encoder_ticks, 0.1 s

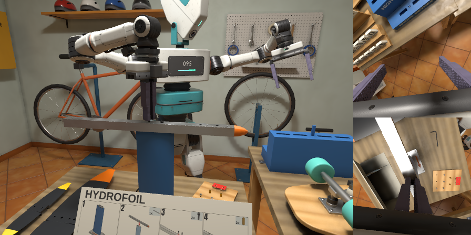R joints 111 54 -97 90 -78 101 -167, 483 -326 408, 0 -1 -100, -38 92 0, 9. L joints 125 72 -97 108 -87 99 -25, 457 392 480, 34 8 -94, -80 -50 -33, 128. Torso joints 376. Base. Camera 1102 -547 588, -86 44 -27, 46 89 1
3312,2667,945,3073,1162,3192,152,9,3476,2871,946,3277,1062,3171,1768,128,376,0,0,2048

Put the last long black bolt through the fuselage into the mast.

3309,2669,944,3072,1159,3189,149,0,3476,2871,945,3277,1062,3170,1768,128,376,0,0,2048
